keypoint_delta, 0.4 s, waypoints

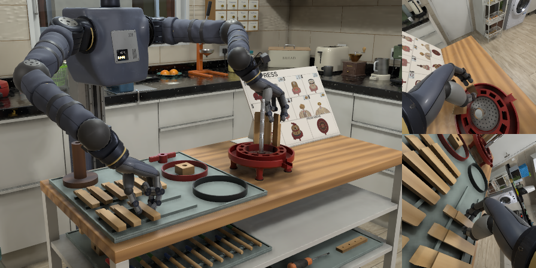R -135 469 1019, 15 97 -21, 81 0 58, 19, tips 15 28 124, 24 62 125, 6 62 125, -10 40 66, -21 39 59. L 239 338 1403, 12 93 -35, -85 -8 -52, 26, tips 15 -27 124, 23 -68 125, 5 -67 124, -10 -40 66, -21 -39 59. Base. Camera 499, 0 27 96, 100 0 0

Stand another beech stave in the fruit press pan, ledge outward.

R500491501513501508487501490t502516495i498494499m500493497r500500495l501501496 L500493500496500497504501501t500501499i501501501m500501500r500500500l500500500
